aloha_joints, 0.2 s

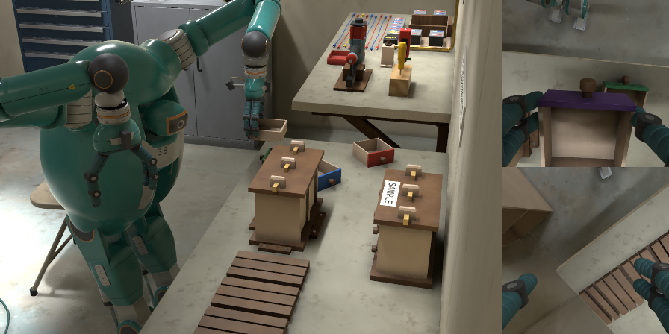R joints 103 108 -75 103 111 -103 -44, 352 -464 284, 1 0 -100, 42 91 0, 98, tips 0 -58 146, 12 56 147, -12 57 147. L joints 112 81 -91 137 107 -77 -2, 309 205 159, -1 1 -100, -22 98 1, 82, tips 0 51 146, 12 -48 147, -12 -49 147. Torso joints 479. Base. Camera 1092 -1368 885, -41 80 -44, 90 45 -2
[1.963, 1.408, -1.590, 2.383, 1.863, -1.349, -0.030, 0.65, 0.000, 0.051, 0.146, 0.012, -0.048, 0.147, -0.012, -0.049, 0.147, 1.797, 1.882, -1.301, 1.800, 1.942, -1.803, -0.770, 0.78, 0.000, -0.058, 0.146, 0.012, 0.056, 0.147, -0.012, 0.057, 0.147, 0.479, 0.000, 0.000, 0.000]

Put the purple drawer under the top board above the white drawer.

[2.034, 1.221, -1.546, 2.329, 1.933, -1.342, 0.099, 0.54, 0.000, 0.018, 0.141, 0.012, -0.022, 0.144, -0.012, -0.022, 0.144, 1.795, 1.881, -1.302, 1.799, 1.943, -1.801, -0.772, 0.78, 0.000, -0.058, 0.146, 0.012, 0.056, 0.146, -0.012, 0.057, 0.147, 0.479, 0.000, 0.000, 0.000]
